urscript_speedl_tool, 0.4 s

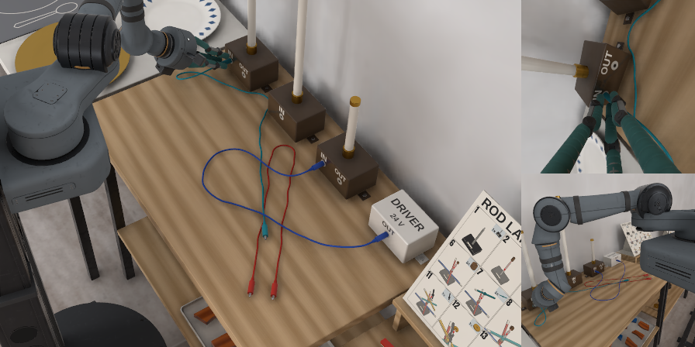R -89 1469 1632, 66 62 43, 20 40 -89, 15. Base. Camera 1523, 1 76 65, 100 -1 0

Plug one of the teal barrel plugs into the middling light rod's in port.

speedl(in_tool([-0.001, -0.001, 0.000, 0.00, 0.01, 0.01]), a=5)
rq_move(195)
set_base([0.000, 0.000, 0.000])
